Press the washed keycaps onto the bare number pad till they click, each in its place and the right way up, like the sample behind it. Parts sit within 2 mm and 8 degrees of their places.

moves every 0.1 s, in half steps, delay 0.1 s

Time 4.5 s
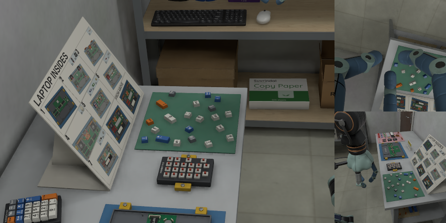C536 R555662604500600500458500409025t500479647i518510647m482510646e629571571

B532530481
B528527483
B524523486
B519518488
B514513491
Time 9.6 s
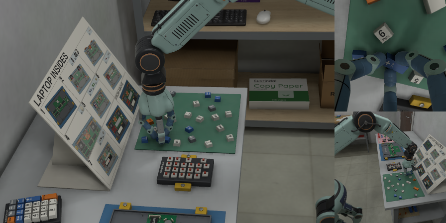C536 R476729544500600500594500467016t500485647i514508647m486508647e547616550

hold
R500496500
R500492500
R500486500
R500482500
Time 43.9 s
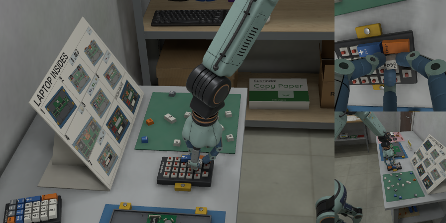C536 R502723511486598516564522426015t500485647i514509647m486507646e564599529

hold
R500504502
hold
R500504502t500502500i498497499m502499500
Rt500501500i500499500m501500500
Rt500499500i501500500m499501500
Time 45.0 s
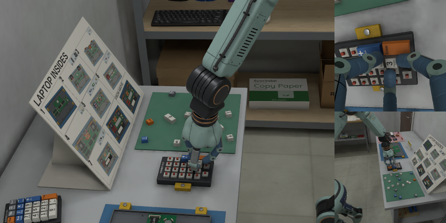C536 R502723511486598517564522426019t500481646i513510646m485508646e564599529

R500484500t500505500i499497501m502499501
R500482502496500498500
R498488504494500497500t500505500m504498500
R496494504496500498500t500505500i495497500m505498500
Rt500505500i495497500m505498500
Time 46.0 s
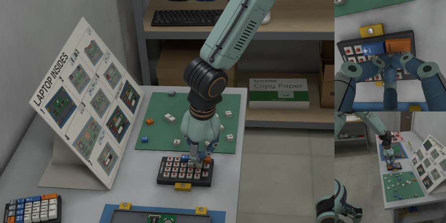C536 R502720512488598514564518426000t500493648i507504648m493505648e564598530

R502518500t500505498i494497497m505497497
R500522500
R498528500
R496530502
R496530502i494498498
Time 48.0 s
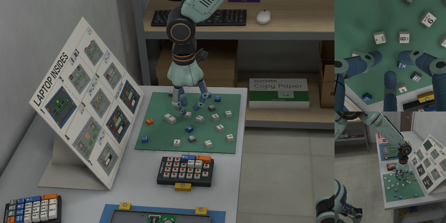C536 R496721567500600500541500409026t500479646i518511646m482511647e559599560

R498532526500504500500
R501526508
R500514500
hold
hold
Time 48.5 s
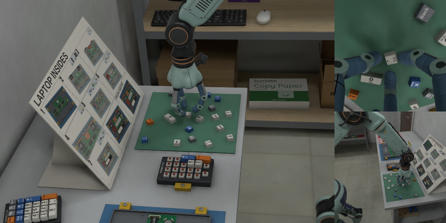C536 R495726570500600500539500408026t500479646i518511646m482511647e556603562

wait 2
R500508500
R500514500
R500514500
R500510500
hold
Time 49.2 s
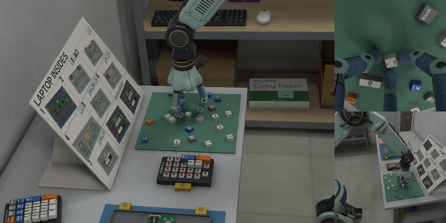C536 R495729570500600500539500408026t500479646i518511646m482511647e555604562

hold
Rt500505500i496498500m504497500
hold
Rt500505500i496498500m505497500
Rt500505500i496497500m505498500
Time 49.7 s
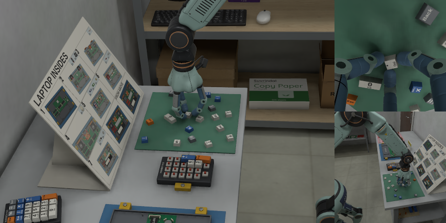C536 R495729570500600500539500408017t500483646i515509646m485508647e555604562

Rt500505500i496497500m505498500
Rt500501499i499499499m502499499
Rt500502499i497498498m503498498
Rt500502498
hold
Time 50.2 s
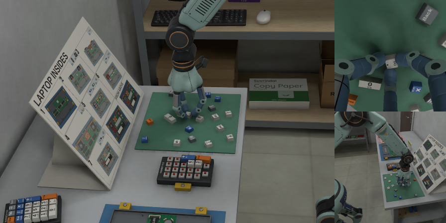C536 R495729570500600500539500408015t500484647i514508647m487508647e555604562

R500496500
R500492500
R500486500
R498484500
R498488500
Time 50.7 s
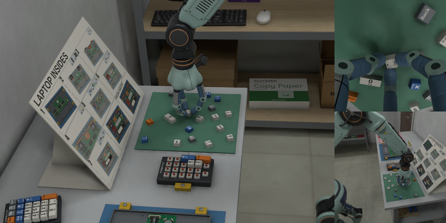C536 R495726570500600500539500408015t500485646i514508647m487508647e556603562

hold
hold
hold
R503486494
R503472486
R510464459504494502500
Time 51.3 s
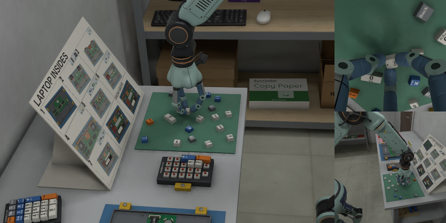C536 R495724569500600500539500408015t500484646i514508647m487508647e558601561

R514464427508490503500
R521470395512486505500
R525482376512482505500m502497499
R527492370511482507500
R527498370511482507500
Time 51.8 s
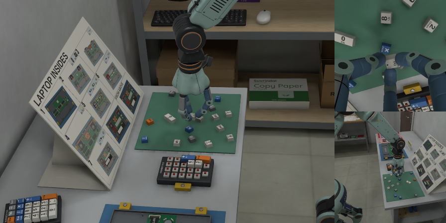C536 R500716545495600509550510414015t500484646i514508647m487507647e565593546

R527502374511482507500
R524504382509484507500
R520512401508488505500
R514520427504492504500
R508526458502496502500
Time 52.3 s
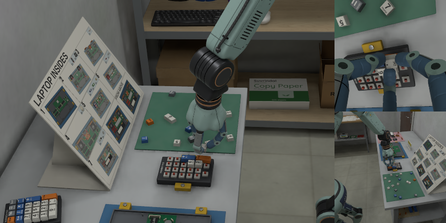C536 R507718514487598517560521423015t500484646i514508646m486507647e568595530

R503526484500498500500
R500518498
hold
R500502500t500502500i498498499m503499498
hold
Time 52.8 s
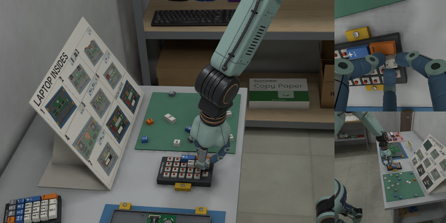C536 R507722510486598517561522424015t500484646i514508646m486507647e566597528

hold
hold
R500502502
R500504502
R500504500
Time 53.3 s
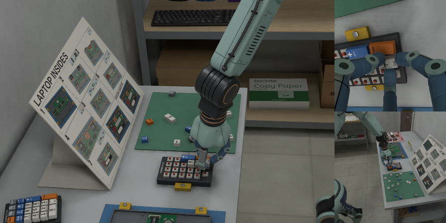C536 R507723510486598517561522424015t500484647i514508646m487507646e566597528

Rt500502499i498499499m501499499
Rt500501500i499500500m501500500
Rt500499500i501501500m499501500
Rt500497500i503502500m497502500
Rt500496500
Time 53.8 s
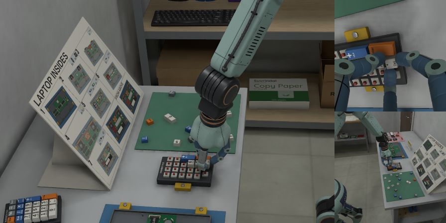C536 R507723510486598517561522424017t500483647i515509647m486508647e566597528

Ri502501500m498501500
R500498500
R500490500
R500484500t500507499i496497500m504498500
R500484502496500498500
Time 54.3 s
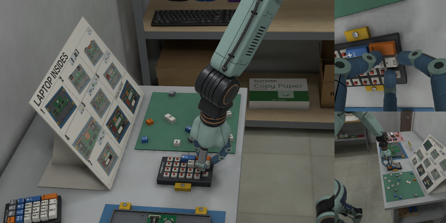C536 R507722510486598517561522424022t500480647i517510647m484509646e567596529

R498488504494500496500i496497500m504498500
R496494504t500505500i495497500m504498500
R498498500498500500500t500504500i495498500m504498500
Rt500504500i495498500m504498500
R500500500t500505500i495497500m504497500
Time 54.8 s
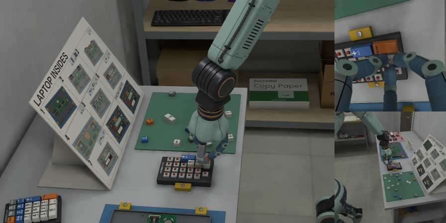C536 R507720511488598514561519423006t500490646i510506647m490506647e567595530

R500502502i495497500m504497500
R500506500t500505500i495497500m504497500
R500512500t500502499i497498498m503499499
R500518500t500504498i495497497m505497497
R500522500t500505498i494496497m505497497
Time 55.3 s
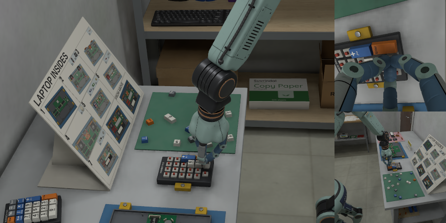C536 R507721511488598514561519423000t500493647i506504648m493504647e566596530

R500526502t500505498
R498530502
hold
R496526504
R496510504t500505498i495500499
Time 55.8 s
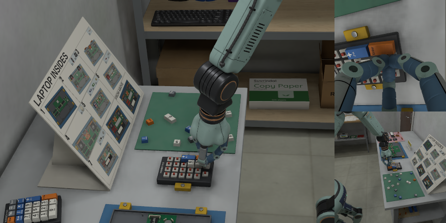C536 R507722510488598514561518423000t500492648i506502646m493502646e566597529

R497490508i496500499
R500478524500498498500t500500498i500502499m501501499
R506472547498492498500t500491499i507505499m494504499
R513480581494480496500t500486499i512507499m490506499
R514492614493468491500m490506500
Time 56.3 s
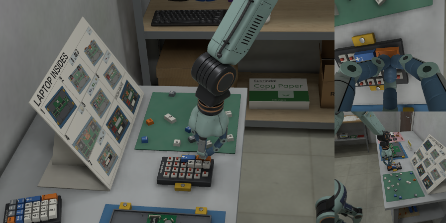C536 R508718518489599512565517426006t500488646i509506646m491505646e569592536

R517498632491462489500
R517500632491460489500t500498500i503501500
R517504630493460489500
R516510622495462490500
R513524602497470492500
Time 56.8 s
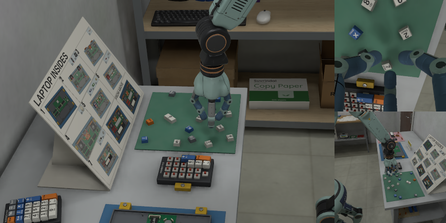C536 R513718553496600502588504452026t500479646i518511646m482510646e570589555

R508534571499480494500
R505534539
R501528512
R502518500502498500500
R500506500
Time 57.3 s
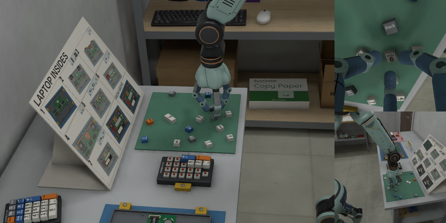C536 R514726566500600500593500464026t500479646i518510646m482510646e565593560

R500500500500500500500
hold
hold
R500508500500502500500
R500516500
R500516500500502500500
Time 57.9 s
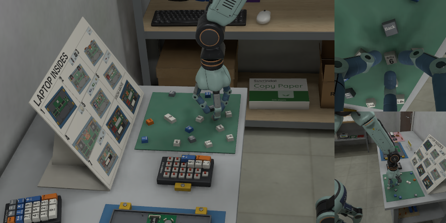C536 R514727566500600500593500463026t500479646i518510646m482510646e564594560

R500510498
R500506498
R500502500
hold
Rt500505500i496498500m504498500
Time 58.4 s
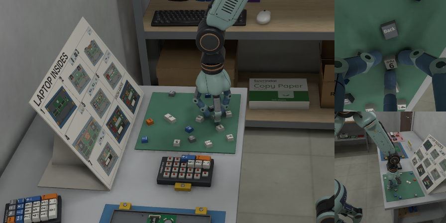C536 R514729566500600500593500463026t500479646i518510646m482510646e563595560

hold
Rt500505500m504498500
Rt500505500i496498500m504498500
Rt500505500i496498500m504498500
Rt500501500i500499500m501499500
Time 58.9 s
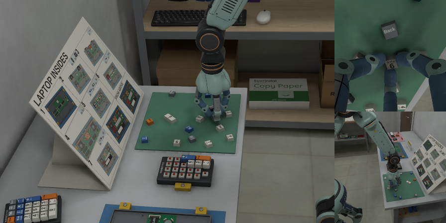C536 R514729566500600500593500463015t500485647i514509647m486508647e563595560

Rt500502498i498498498m503498498
hold
Rm502498498
R500496500t500502499
R500492500
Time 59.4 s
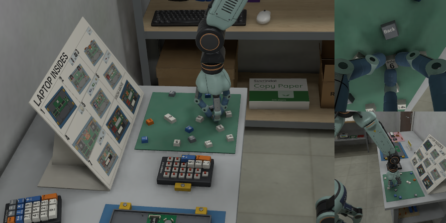C536 R514729566500600500593500463015t500484646i514508646m487508646e563595560

R500486500
R500482500
R500488500
hold
hold
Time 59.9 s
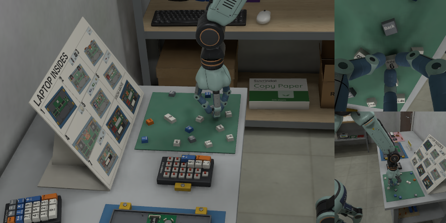C536 R514726566500600500593500463015t500484646i514508646m486508646e565593560

R498486496500504500500
R495472488500512502500
R485462465502540504500
R475466440506570504500
R468472423508588505500
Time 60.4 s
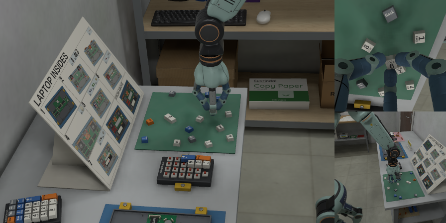C536 R511719558498600502578503438015t500484646i514508646m486508646e569590556

R467484417507596507500
R465490415510602505500
R463494417510602503500
R463498417510602501500
R463502417512600501500
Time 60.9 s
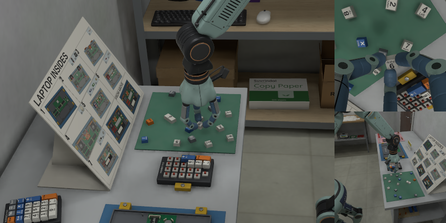C536 R502716536501599513497513401015t500484646i514508646m486508646e563595543

R463504415512602499500
R463506417510600497500
R466514425506586497500
R471522435504568496500
R481526458502540498500
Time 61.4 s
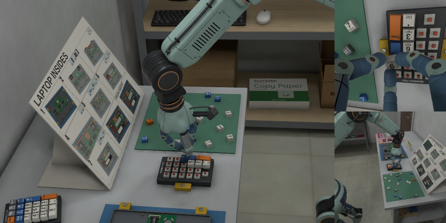C536 R493719515516598515426522436015t500484646i514508646m486508646e552612531

R493526483500514500500
R500518498
R500508502
hold
hold
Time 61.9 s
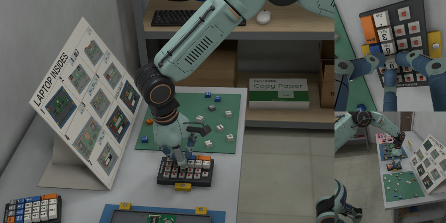C536 R492723513517598514422522441015t500484646i514508646m486508646e550615530

hold
R500502500
R500504500
R500504500
Ri499499500m501499500
Rt500501500i499500500
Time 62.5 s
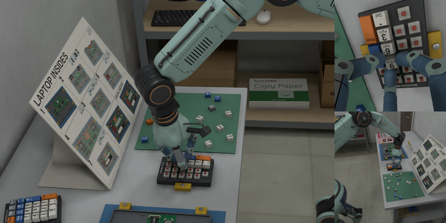C536 R492723513517598514423522441015t500484646i514508646m486508646e550616530

Rt500499500i501501500m499501500
Rt500497500i503501500m497502500
hold
Ri502501500
R500500500
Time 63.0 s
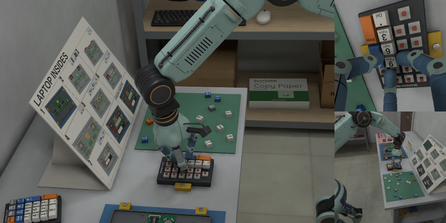C536 R492723513517598514423522441019t500481646i516509646m485509646e550616530

R500492500
R500484500t500505500i497499501m502499501
R502484500498500504500
R506488503496500506500t500505500m504498500
R506494503496500504500t500505500i495497500m504497500
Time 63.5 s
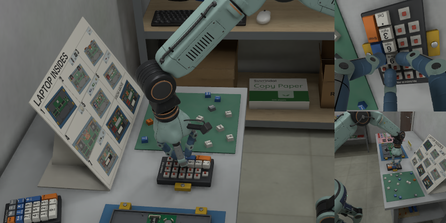C536 R493720513515598512422519440014t500486646i514508647m487508647e552612531

Rt500505500i495497500m504497500
Rt500505500i495497500m504497500
Rt500505500i495497500m505497500
Rt500505500i495497500m505498500
R500504500i495497500m505497500
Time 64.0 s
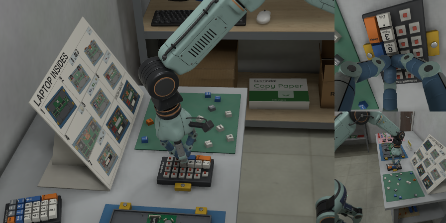C536 R493720513514598511422518440001t500493647i508505648m492505647e552611531

R500510500t500503499i496497498m504498498
R498518500t500504498i495496497m505497497
R498524500t500505498i494496497m505497497
R500528502
R502530502
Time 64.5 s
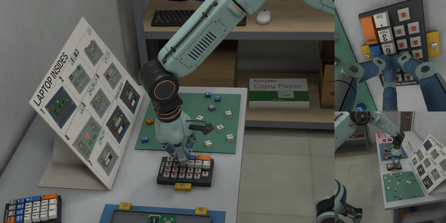C536 R493722512514598511422517440000t500492648i506502647m494503646e552613531

R502530504
R502526504t500505497i496500499
R504510504
R503490508i496501499m503499499
R504478524500492500500t500500498i500502499m499501499
R504470549498480504500t500491499i507505499m493504499
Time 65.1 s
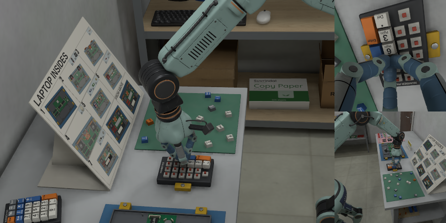C536 R493721514514598511422518440000t500492647i506504647m493504647e553611532

R509480585493452507500t500486500i512507500m489506500
R510492613487424509500t500488500i511507500
R511502625483410509500
R512510623483412507500i503502500m497502500
R509522603488430505500
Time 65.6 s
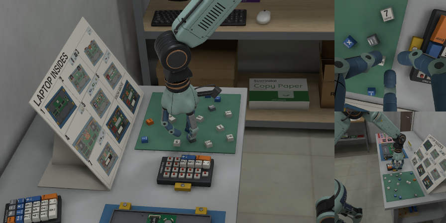C536 R495718540502600505469505405025t500479646i518511646m482510647e559599548

R506532575492450501500i500499500
R503536540498472500500t500501500
R501530514
R502518500
R500506498500500500500
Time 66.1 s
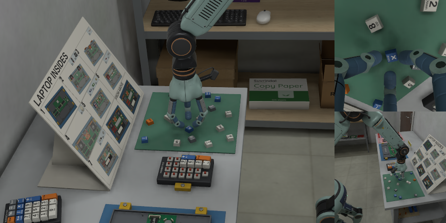C536 R496726554500600500500500400026t500479646i518510646m482510647e557602554

hold
hold
R500508500
R500516498
R500516498500502500500
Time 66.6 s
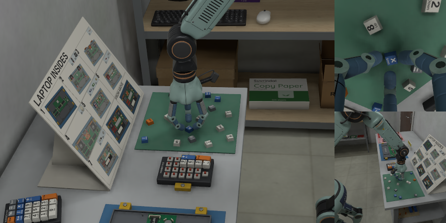C536 R496728554500600500500500400025t500479646i518510646m482510647e556603554

R500510500
hold
hold
Rt500504500i496498500m504498500
hold
Rt500504500i496498500m504498500
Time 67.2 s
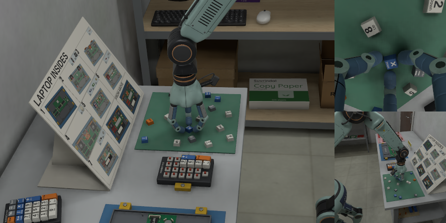C536 R496729554500600500499500400022t500481646i517510646m483510647e555603554

Rt500504500i496498500m504498500
Rt500504500i496498500m504498500
Rt500501500i499500500m501500500
Rt500502499i497498498m503498498
hold
hold
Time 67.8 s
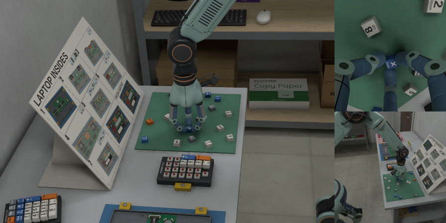C536 R496729554500600500499500400015t500484647i513508647m486508647e555603554

R500498500i498498499
R500492500
R500486500
R500484500
R502488500
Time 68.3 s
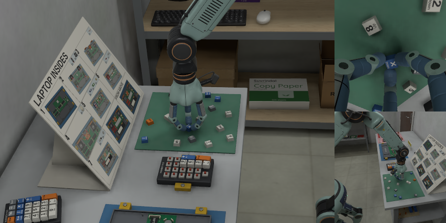C536 R496727554500600500499500400015t500484647i514508647m486508646e557602554

hold
R500500500
hold
R498498498
R498486496500504500500
R499474492502514500500
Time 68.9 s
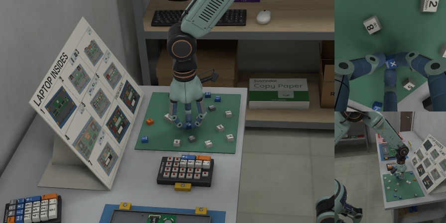C536 R496725553500600500499500400015t500484647i514508647m486508646e557601554

R496468476504546500500
R491468459506576499500
R488474451508590497500
R488482451508596495500
R488490451507598493500m501498499
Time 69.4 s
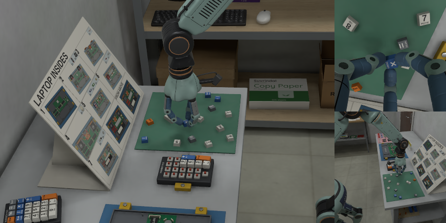C536 R494718544503600505444505418015t500484647i514508647m486508646e558600548

R488494451505598492500
R488496451505598492500
R488498451503598492500
R486498451501600492500
R488500451499598492500
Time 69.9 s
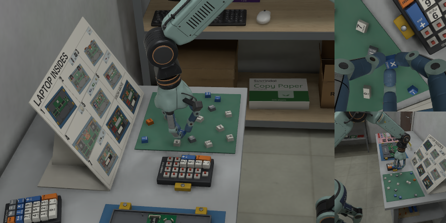C536 R491716531513599501401513495015t500484647i514508647m486508646e554606543

R488502451499600492500
R490504453497594494500
R490512451494588496500
R490522453494574496500
R493526469496544496500
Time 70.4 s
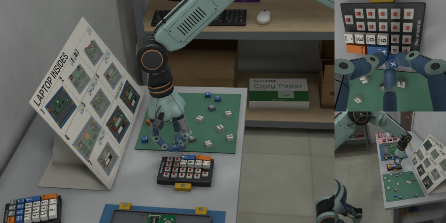C536 R489718517514598485433520571015t500484647i514508647m486508646e551610541

R497524486498518500500
R500516496
R502508500
hold
hold
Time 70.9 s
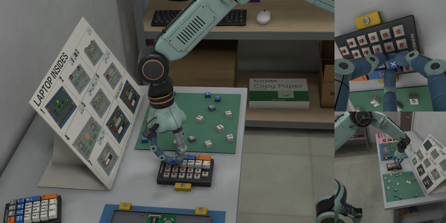C536 R488722514512598482444522580015t500484647i514508647m486508646e550612540

hold
hold
R500500502
Rm502499499
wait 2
R500502500
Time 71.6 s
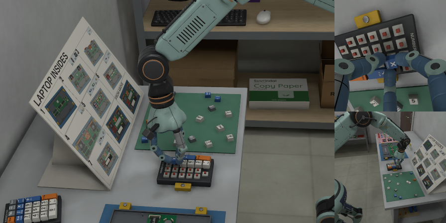C536 R488722514512598482443522579015t500484647i514508647m486508646e550612540

R500504500
R500504500
Rt500502499i499499499m502499500
Rt500501500m501500500
Rt500499500i501501500m499500500
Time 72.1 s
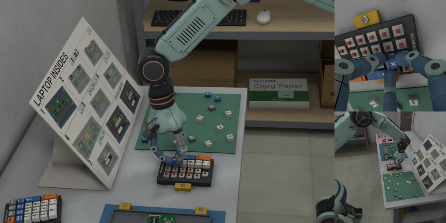C536 R488723514512598482443522579016t500484647i514508646m486508647e550612540

Rt500496500i503502500m497501499
Rt500497500
Ri502501500
Rm498501501
R500492500
